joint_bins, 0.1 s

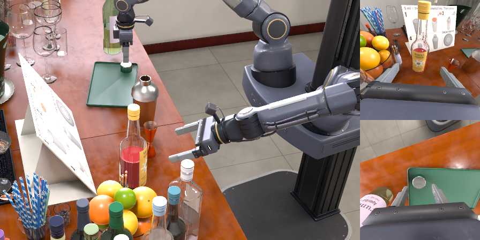R joints 15 44 -33 74 8 55 -22, 481 -509 75, 0 0 -100, 34 94 1, 62. L joints 42 41 47 106 18 -2 -78, 605 156 196, 71 -50 -49, -57 -82 0, 110. Torso joints 483. Base. Camera 1232 1271 1294, -39 -68 -62, -89 45 6

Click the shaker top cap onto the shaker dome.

128 128 128 128 128 128 128 144 128 128 128 128 128 128 128 255 128 128 128 128
